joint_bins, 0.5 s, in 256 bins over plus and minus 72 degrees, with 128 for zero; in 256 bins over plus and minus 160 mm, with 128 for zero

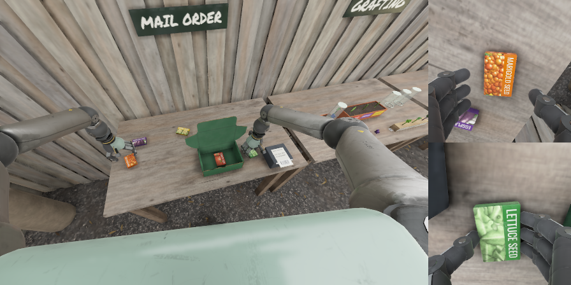R joints 65 36 -92 66 -65 -11 9, 572 -283 21, 1 1 -100, -32 95 1, 50, tips 0 -34 145, 23 33 147, 0 33 147, -23 33 147. L joints 81 46 -116 61 -58 9 47, 582 453 75, 0 0 -100, -47 88 0, 77, tips 0 48 145, 23 -46 147, 0 -47 147, -23 -46 147. Torso joints 913. Base. Head -6 55. Camera 129 -7 779, 57 -6 -82, -10 -99 0

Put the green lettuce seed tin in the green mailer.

136 136 135 148 112 126 143 71 128 128 128 128 128 128 128 128 128 128 128 128 128 128 128 128 128 128 128 157 128 128 128 128 128 128 128 128 128 128 128 128 128 128 128 128 128 128
